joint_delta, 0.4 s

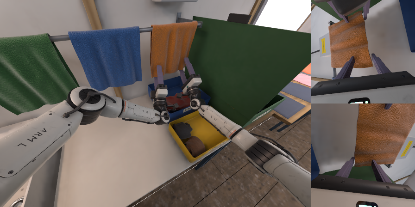R joints 44 23 -50 65 -107 -33 65, 759 -169 1080, 89 20 42, -38 -18 91, 68. L joints 81 -6 -128 65 -20 -93 31, 681 -12 1071, 92 6 40, 38 19 -91, 68. Torso joints 387. Base. Head 0 45. Camera 151 0 1358, 71 0 -71, 0 -100 0

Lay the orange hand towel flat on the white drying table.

R499502506509507508490500 L499509517508486503487500 T501 B500500500 E501500
